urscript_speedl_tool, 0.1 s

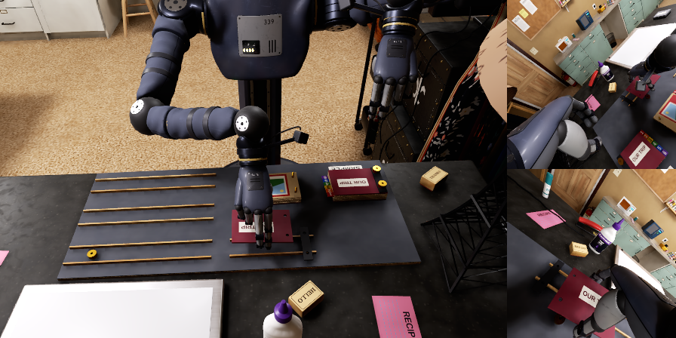R -3 666 546, 0 100 -2, 3 -2 -100, 87, tips 15 -4 125, 23 99 126, 6 97 125, -9 40 59, -21 39 53. L 232 443 657, 0 100 0, 23 0 97, 26, tips 15 -26 124, 24 -67 125, 7 -67 125, -10 -41 66, -21 -39 60. Base. Camera 1491, -2 68 74, 100 4 0

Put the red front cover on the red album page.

speedl(in_tool([0.024, -0.206, -0.011, 0.00, 0.00, 0.00]), a=5) # right
rq_move(62) # right
set_thumb([0.000, 0.000, 0.000]) # right
set_index([0.000, 0.000, 0.000]) # right
set_middle([0.000, 0.000, 0.000]) # right
set_ring([0.000, 0.000, 0.000]) # right
set_little([0.000, 0.000, 0.000]) # right
speedl(in_tool([0.000, 0.000, 0.000, 0.00, 0.00, 0.00]), a=5) # left
rq_move(187) # left
set_thumb([0.000, 0.000, 0.000]) # left
set_index([0.000, 0.000, 0.000]) # left
set_middle([0.000, 0.000, 0.000]) # left
set_ring([0.000, 0.000, 0.000]) # left
set_little([0.000, 0.000, 0.000]) # left
set_base([0.000, 0.000, 0.00])
